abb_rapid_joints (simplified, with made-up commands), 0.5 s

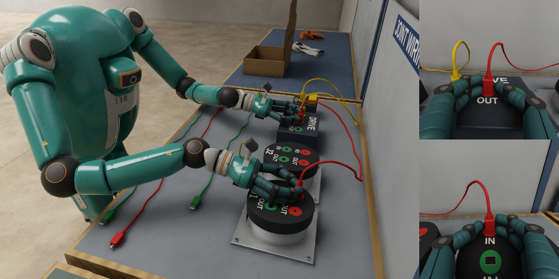R joints 43 39 -27 87 -9 -38 147, 713 -266 99, 98 0 -19, 0 -100 1, 19, tips 0 -18 144, 12 19 146, -12 18 145. L joints 43 20 -30 90 -27 -48 148, 683 125 88, 99 0 -16, -1 -100 -2, 20, tips 0 18 144, 12 -19 146, -12 -18 145. Torso joints 476. Base. Camera 719 -854 539, -28 82 -49, 95 32 -1
T_ROB_R: MoveAbsJ [42.7,38.5,-26.7,87.4,-9.1,-38.1,147.0], v10, fine, tool0;
T_ROB_R: g_MoveTo 19.4;
T_ROB_R: Set_thumb [0.0,-18.3,143.7];
T_ROB_R: Set_index [11.5,18.7,145.6];
T_ROB_R: Set_middle [-11.5,17.8,145.0];
T_ROB_L: MoveAbsJ [42.5,20.4,-29.9,90.1,-27.2,-48.3,148.1], v10, fine, tool0;
T_ROB_L: g_MoveTo 19.8;
T_ROB_L: Set_thumb [0.0,18.2,143.8];
T_ROB_L: Set_index [11.5,-19.2,145.9];
T_ROB_L: Set_middle [-11.5,-18.1,145.2];
Set_torso [476.0];
Set_base [0.0,0.0,0.0];

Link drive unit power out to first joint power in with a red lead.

T_ROB_R: MoveAbsJ [39.4,41.1,-26.4,94.7,-8.0,-41.8,147.4], v60, fine, tool0;
T_ROB_R: g_MoveTo 22.0;
T_ROB_R: Set_thumb [0.0,-18.1,143.6];
T_ROB_R: Set_index [11.5,18.3,145.5];
T_ROB_R: Set_middle [-11.5,22.4,147.1];
T_ROB_L: MoveAbsJ [40.4,21.8,-31.0,95.8,-26.1,-52.5,147.6], v50, fine, tool0;
T_ROB_L: g_MoveTo 22.4;
T_ROB_L: Set_thumb [0.0,17.8,143.7];
T_ROB_L: Set_index [11.5,-18.9,145.8];
T_ROB_L: Set_middle [-11.5,-23.3,147.2];
